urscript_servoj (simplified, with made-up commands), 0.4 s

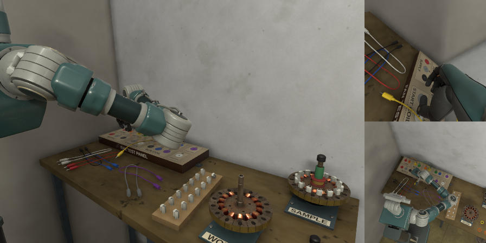R joints 51 36 -61 110 61 -60 -11, 502 30 116, 16 5 -99, 32 94 10, 11, tips 17 28 106, 17 66 108, 7 43 74, -10 41 66, -22 39 59. Torso joints 758. Base. Camera -244 -690 439, 84 47 -28, 48 -88 -3
servoj([0.8918, 0.6299, -1.0613, 1.9218, 1.0670, -1.0432, -0.1871])
rq_move(225)
set_thumb([0.017, 0.028, 0.106])
set_index([0.017, 0.066, 0.108])
set_middle([0.007, 0.043, 0.074])
set_ring([-0.010, 0.041, 0.066])
set_little([-0.022, 0.039, 0.059])
set_torso([0.758])
set_base([0.000, 0.000, 0.0000])

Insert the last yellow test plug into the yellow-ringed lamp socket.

servoj([0.8020, 0.6540, -1.0665, 1.8341, 1.2302, -0.9573, -0.3541])
set_thumb([0.017, 0.029, 0.106])
set_middle([0.007, 0.044, 0.073])
set_base([0.000, 0.000, -0.0001])
